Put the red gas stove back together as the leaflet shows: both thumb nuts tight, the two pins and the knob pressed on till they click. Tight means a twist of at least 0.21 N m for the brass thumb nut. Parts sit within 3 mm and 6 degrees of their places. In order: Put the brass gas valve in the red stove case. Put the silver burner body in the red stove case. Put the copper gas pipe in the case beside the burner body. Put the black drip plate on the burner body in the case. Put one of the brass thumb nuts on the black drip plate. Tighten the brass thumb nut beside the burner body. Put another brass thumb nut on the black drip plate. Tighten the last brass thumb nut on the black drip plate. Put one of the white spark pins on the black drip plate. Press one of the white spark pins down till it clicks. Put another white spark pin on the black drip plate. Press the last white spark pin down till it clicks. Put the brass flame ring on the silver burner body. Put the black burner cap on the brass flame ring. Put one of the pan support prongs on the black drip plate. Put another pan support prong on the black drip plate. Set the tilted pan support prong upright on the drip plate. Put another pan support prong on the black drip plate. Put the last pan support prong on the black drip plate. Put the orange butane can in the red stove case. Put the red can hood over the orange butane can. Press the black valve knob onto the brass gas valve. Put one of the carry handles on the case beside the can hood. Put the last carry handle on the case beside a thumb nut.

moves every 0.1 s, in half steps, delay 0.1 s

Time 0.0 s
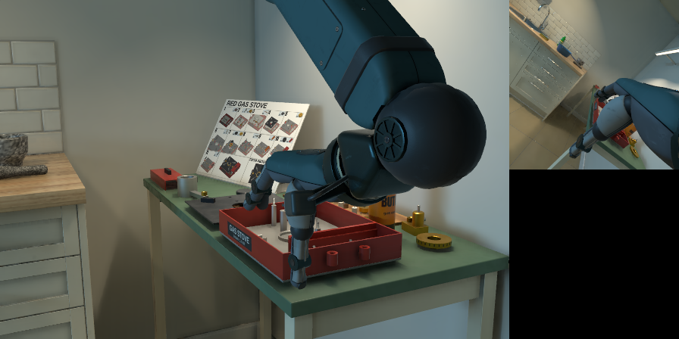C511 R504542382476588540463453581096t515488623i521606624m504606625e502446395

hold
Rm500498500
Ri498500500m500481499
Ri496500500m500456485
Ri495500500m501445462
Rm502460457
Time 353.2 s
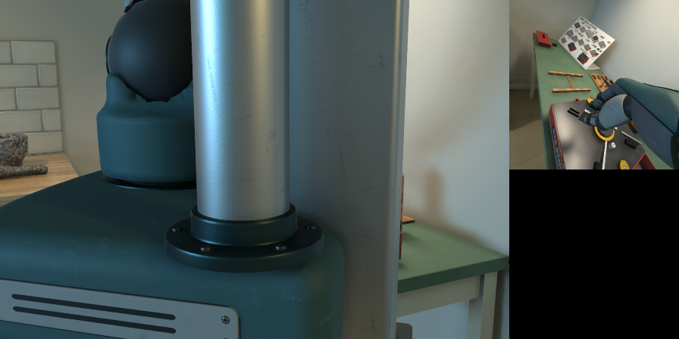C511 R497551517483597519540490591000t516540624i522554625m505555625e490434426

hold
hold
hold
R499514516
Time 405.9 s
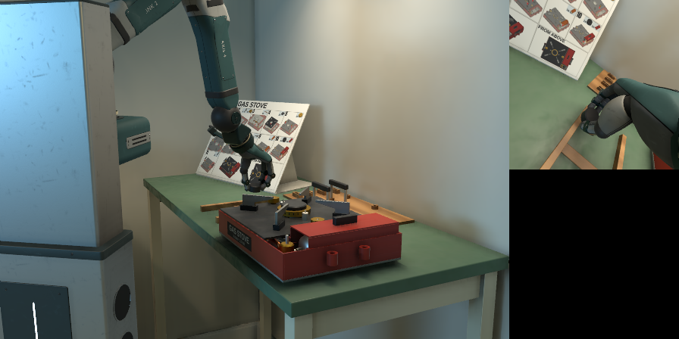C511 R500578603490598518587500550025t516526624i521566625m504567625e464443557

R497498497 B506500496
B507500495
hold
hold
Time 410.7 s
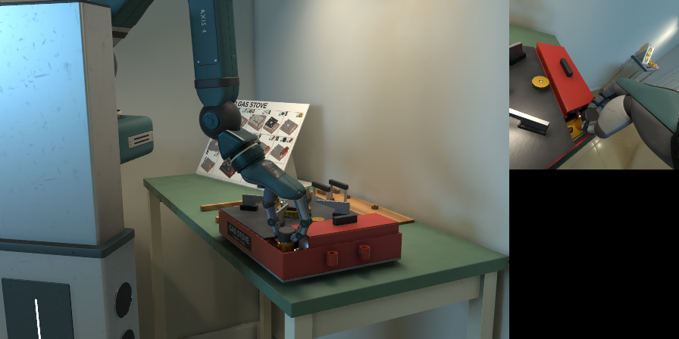C511 R514571476508599512583500444025t516526624i521566625m504567625e470433488

hold
R500506500498498499500
R499512502497496501500
R499514502
R500512500499496502500
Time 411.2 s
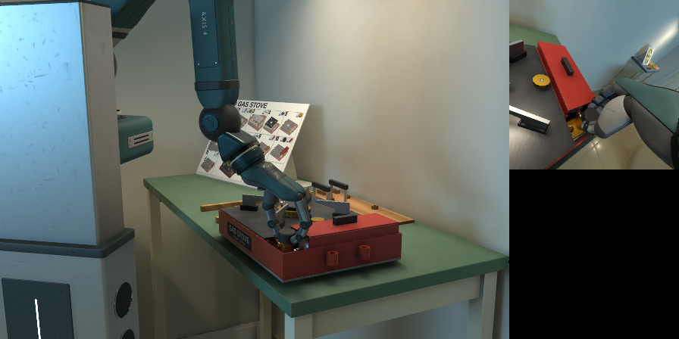C511 R514572476508599511584500446025t516526624i521565625m504567625e471434488

R500506500
R499500502499498502500i499485495m500491497
R499500502
hold
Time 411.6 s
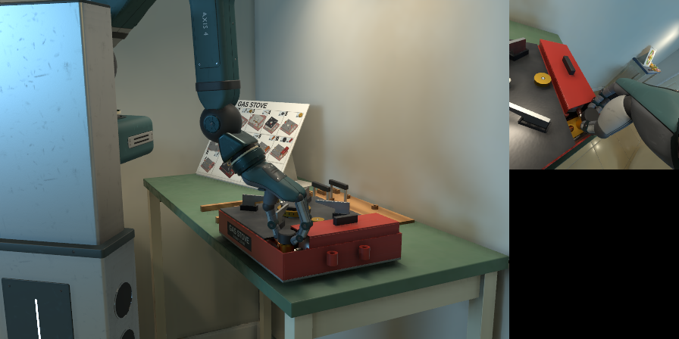C511 R514572476507599511585500447025t516526624i521565625m504566624e471434488

R500500500
R500500500
Rt500519495i499488497m501493498
Rt500507498i500496499m500498499
Rt500499500i500501500m500501500
Rt500497500i500503500m500503500
Rt500496500i500505500m500505500
Rt500491500i500510500m500510500
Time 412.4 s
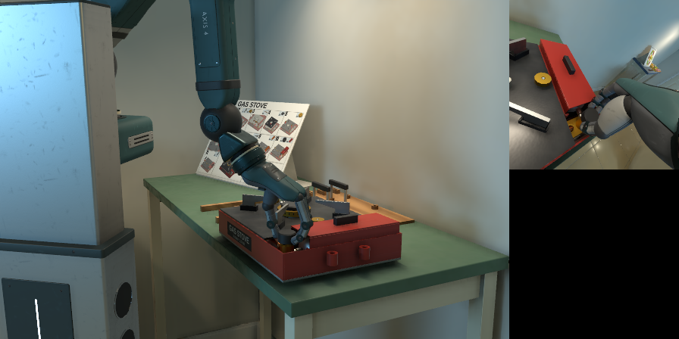C511 R513572476506599511585500447030t516523624i521568625m504569625e471434488

Rt499493500i500512500m500507501
Rt499496500i500512500
Ri500511500
Ri501510501
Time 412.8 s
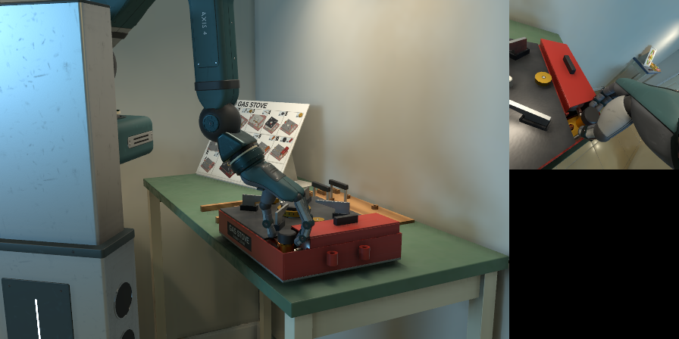C511 R513572476506599511585500447044t515516624i520574625m504577625e471433488

Ri501510501
hold
R506498500i502509500
R505482497
R503464497498498499500
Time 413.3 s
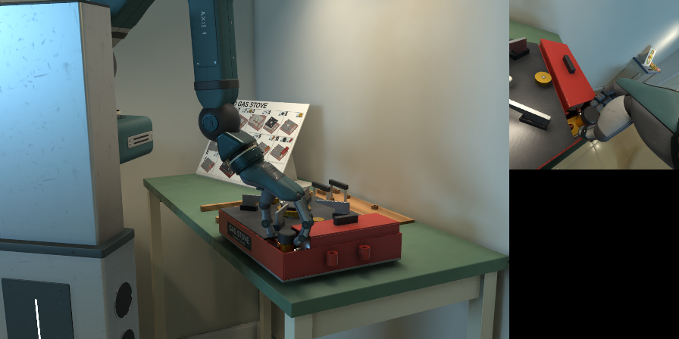C511 R513571476506599511585500447046t515516624i520578625m504577626e470432489

R503458499
R501464498i501505501
R501478496500500500500i501502501
Ri500499501
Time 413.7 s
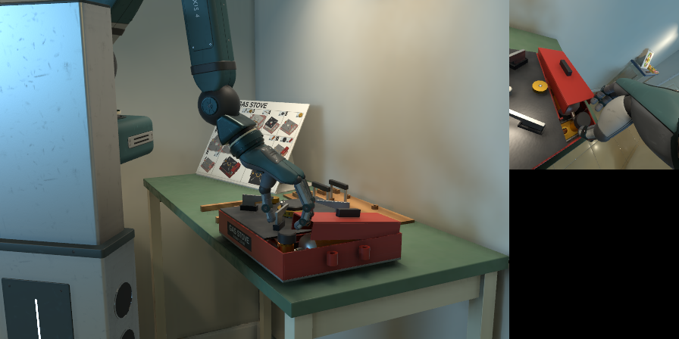C511 R513564476507599510585500447049t515516624i522584626m504577626e463427491

Ri500495500
Ri499494500
Ri499495499
Rt500497500i499501500m500496498
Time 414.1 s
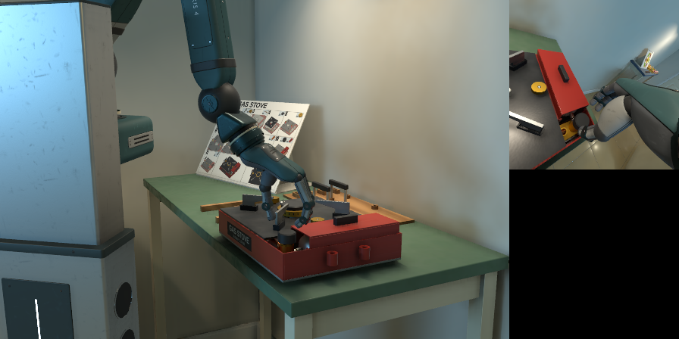C511 R513564475507599510585500447046t515516624i521578626m504577626e463427491

Rt500489501i498512501m500482488
Rt500479500i496519500m501470469
Rt500476499i495523498m502473460
Rt500482498m502486467
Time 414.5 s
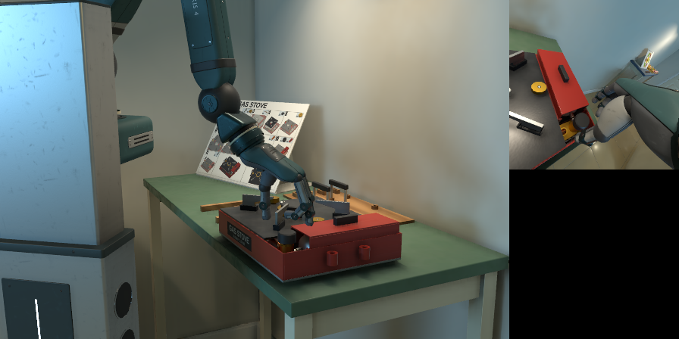C511 R513564475506599510585500447056t515501625i518594626m505551603e463427491

Ri498508498m501499482
Rm500500491
Rm500500495
hold
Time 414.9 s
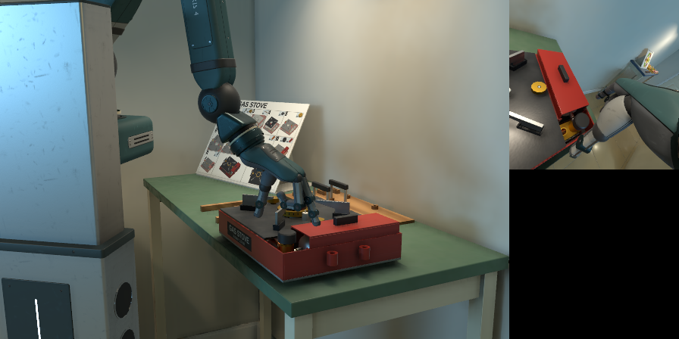C511 R513564475506599510585500447072t515488623i516606624m506544575e463427491

R503490505500498500500t500516502i499483502
R508472515500494500500
R522468536500488500500t500514501i500486501
R540482565500480500500t500509499i500490499
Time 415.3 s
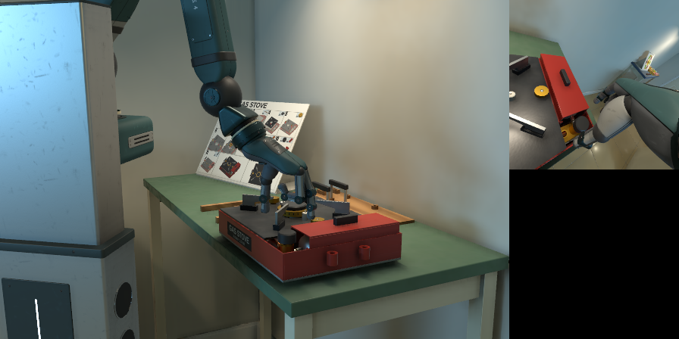C511 R515559479506599510587500451048t515503625i515589626m506544574e460424495

R553494584499472502500t500509499i500490499
R557500592499470502500t500511500i500489500
R557500596500472500500t500512500i500488500
R557500598500472500500t500510500i500488500
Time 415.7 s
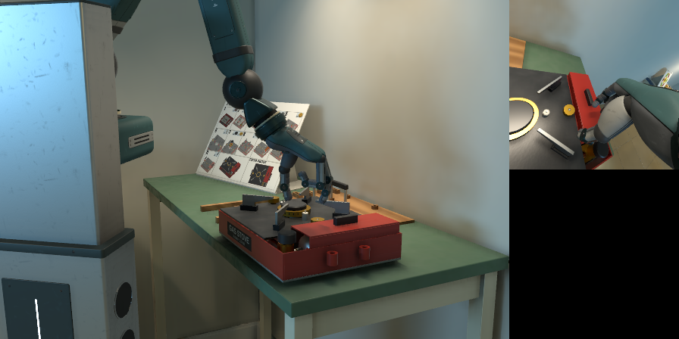C511 R527559498503599510595500470029t515516625i515576625m506544574e464425503

R552500601500474500500t500509500i500495500
R547500603500474500500t500507500i500496500
R541500608501474498500t501504499i501494499
R536500608501474498500t500503500i500498500
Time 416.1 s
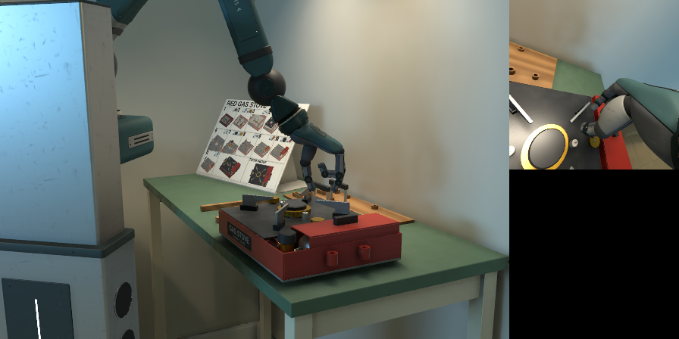C511 R536559519501600509599500490016t515525624i515568625m506544574e468427512

R531500611500474500500t501507498i501493498m500500499
R523500612500476500500t500501500i500501500m500500501
R516500612500476500500t500505499i500494499m500500499
R510500612500476500500t499497501i499504501m500500501
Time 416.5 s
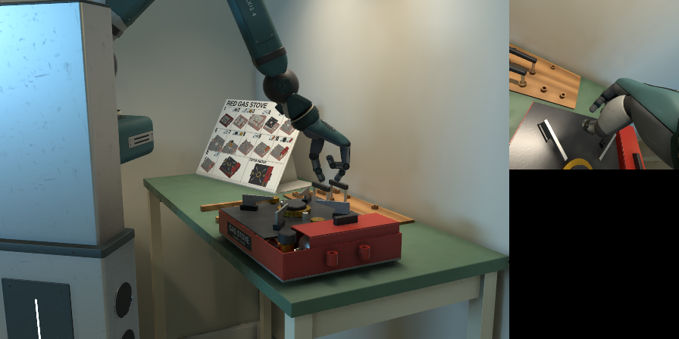C511 R542559541499600509600500509010t516529624i516564624m506544574e471430522

R506500613501476498500t500504500i500497500m500500499
R505500615501476498500t500497501i500504501m500500501
R503500614500478500500
R502500612500478500500
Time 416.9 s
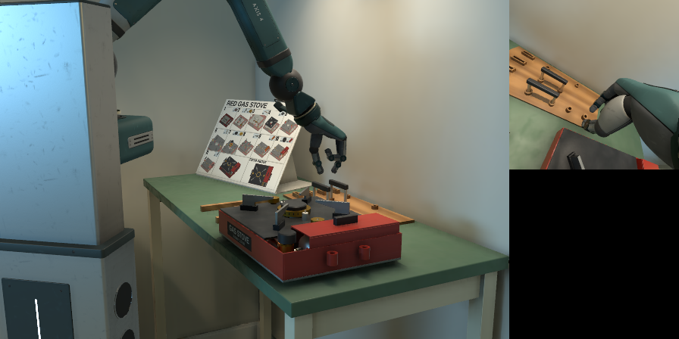C511 R543559565498600508597500526012t515528624i516566625m506544574e471433532

R500502609500480500500
R502504606501482498500
R500516584501486498500
R499530550500492500500
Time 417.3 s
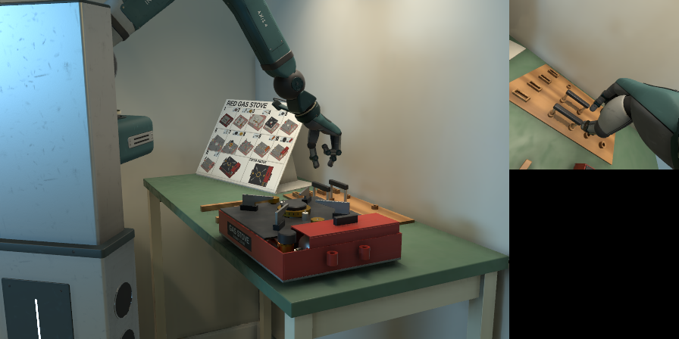C511 R543560586497600507592500539014t515527624i516567625m506544575e473438541

R499528523500496500500
R499514508
hold
hold
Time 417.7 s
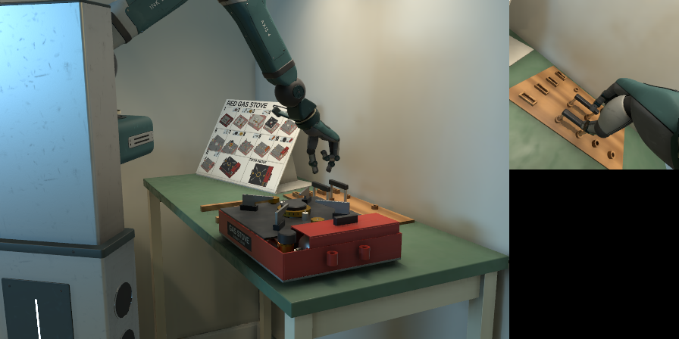C511 R543564589497600507591500541014t515527624i516567625m506544575e474441544

hold
R497516501
R497532503502502501500
R499538504
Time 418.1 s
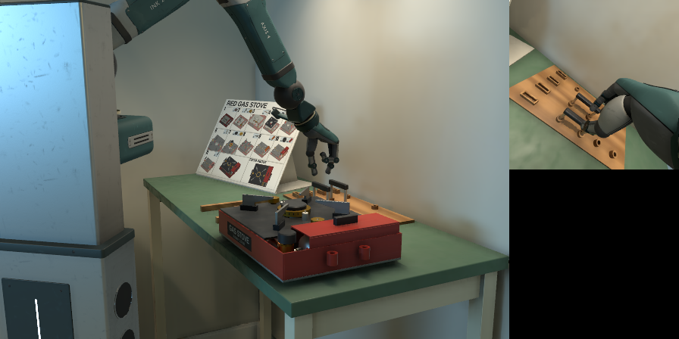C511 R543566589497600507591500541014t515527624i516567625m506544575e475442544

R499538502
R499532502
R497526501
R497516501
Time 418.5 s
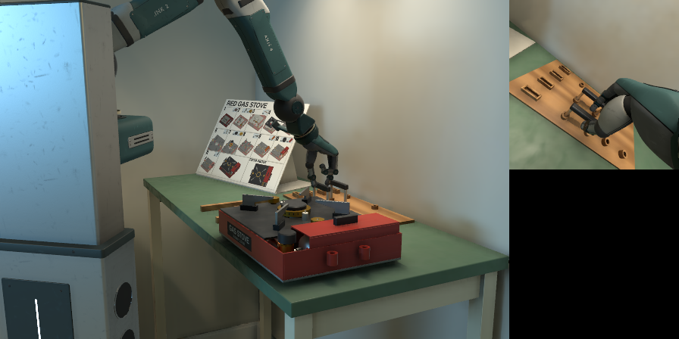C511 R543574590496600508592500540014t515527624i516567625m506544575e478447546

hold
hold
hold
Rt500506500i500496500
hold
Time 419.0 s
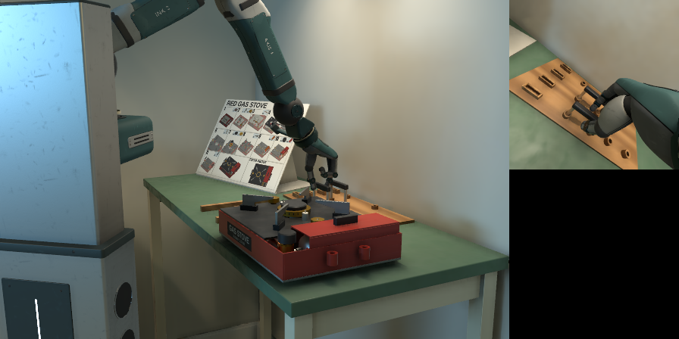C511 R543575590496600508592500540012t515528625i516566625m506544575e479449547

Rt500506500i500495500
Rt500505500i500495500
Rt500505500i500495500
Rt499505500i500495500
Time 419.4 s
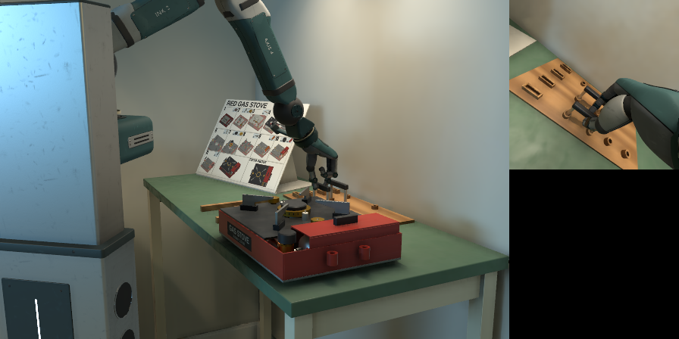C511 R543575590496600508592500540002t516535625i516560626m506544575e479449547

Rt500501500i500498500
Rt500504498i500495498m500500499
Rt501508497i502492497m500500497
Rt501511496i502490496
Rm500500497
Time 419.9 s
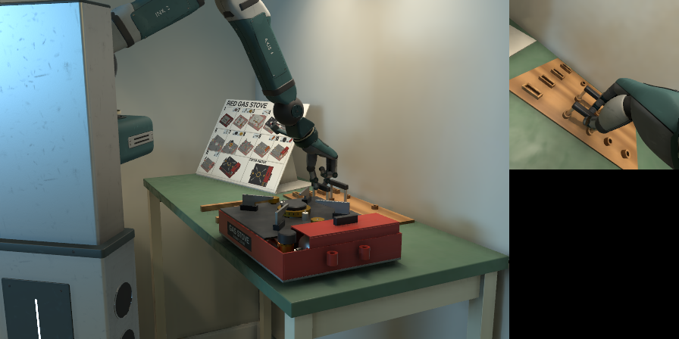C511 R543575590496600508592500540000t515536624i516559625m506544573e479449547

Rm500500497
Rm500500497
Rm500500497
hold
Rm500500497
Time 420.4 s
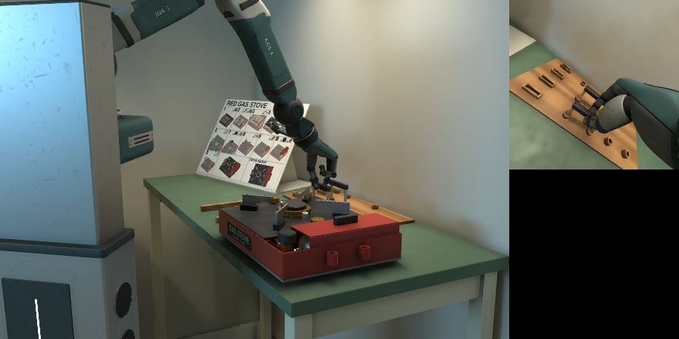C511 R543575590496600508592500540000t515537624i516559625m506544568e479449547

hold
Rm500500497
hold
R500492500m500500497
R500480500
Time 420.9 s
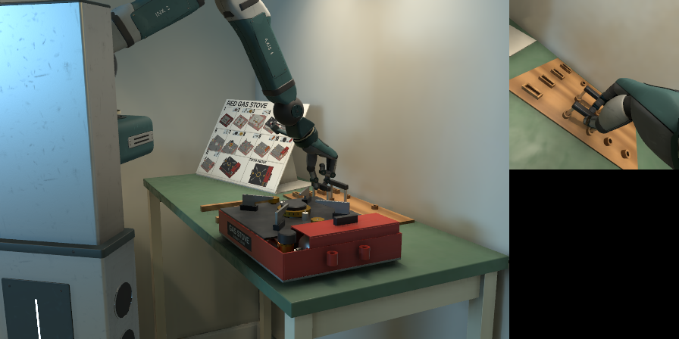C511 R543575590496600508592500540000t515537624i516559625m507544564e479448547

R500470500
R500466500
R500464500
R500468500
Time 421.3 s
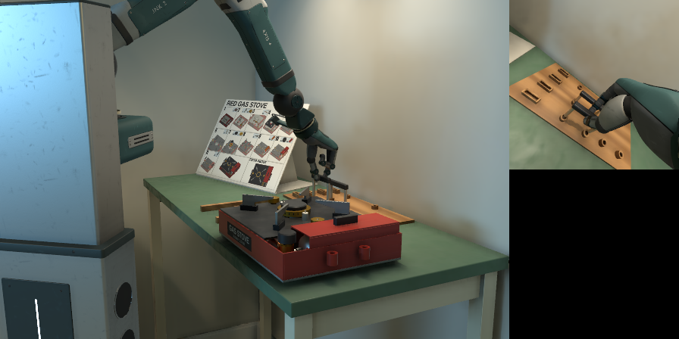C511 R543569590496600508592500540000t515537624i516559625m507544563e476445545

R500476500
hold
hold
hold
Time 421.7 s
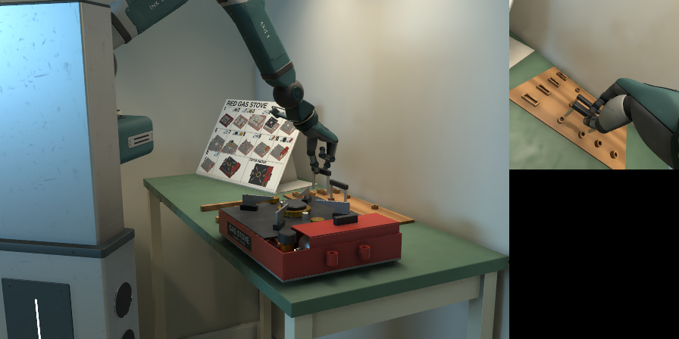C511 R543565590496600508592500540000t515537624i516559625m507544563e474442544

R500476500
R500450500
R500426500
R500410494
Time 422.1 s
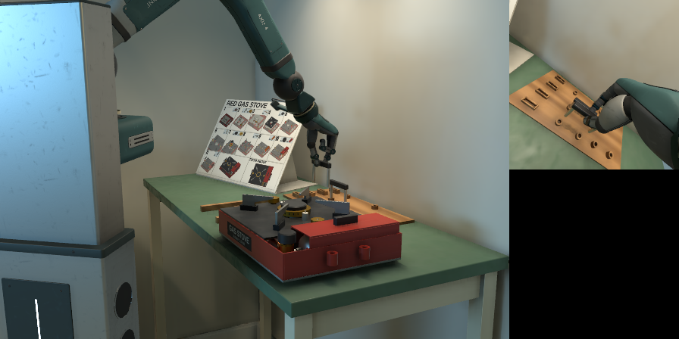C511 R543555590497600508592500540000t515537624i516559625m507544563e470436542

R498408474500504500500
R498418449500508500500
R497446423500512500500
R498474407499516502500
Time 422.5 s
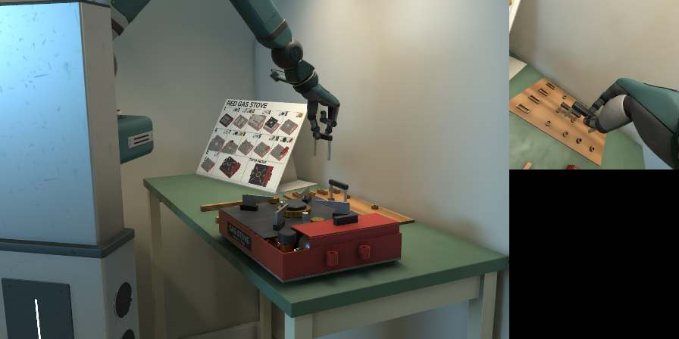C511 R542539582498600508593499536000t515537624i516559625m507544563e463428535

R499490399499518502500
R499498392500520500500
R498500390498520499500
R497500392497520501500
